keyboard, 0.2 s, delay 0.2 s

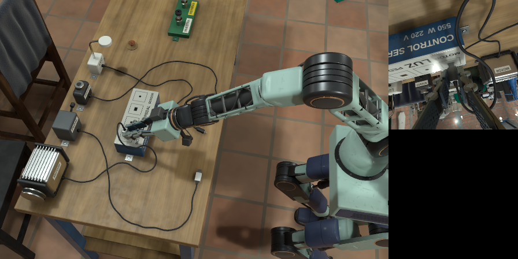R -198 1008 618, -79 60 16, -19 1 -98, 17. Base. Camera 1107, 0 85 53, 100 1 0

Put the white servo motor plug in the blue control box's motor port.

> f6 x17
